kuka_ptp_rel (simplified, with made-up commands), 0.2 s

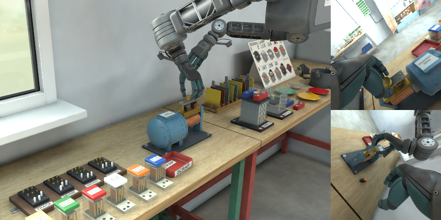R joints 29 35 -43 91 76 -58 -82, 539 -112 245, 39 11 -92, -17 98 4, 46, tips 15 16 124, 21 77 125, 4 77 125, -12 78 122. L joints 58 19 -88 73 92 -97 -130, 407 82 193, -1 -1 -100, 100 -8 -1, 37, tips 15 -20 124, 21 -73 125, 4 -73 125, -12 -73 122. Torso joints 615. Base. Camera -536 1266 707, 63 -69 -36, -74 -68 2

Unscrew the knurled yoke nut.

L: PTP_REL {A1 -0.11, A2 0.09, A3 0.03, A4 0.13, A5 0.00, A6 0.03, A7 -0.24}
L: GRIP(37.4)
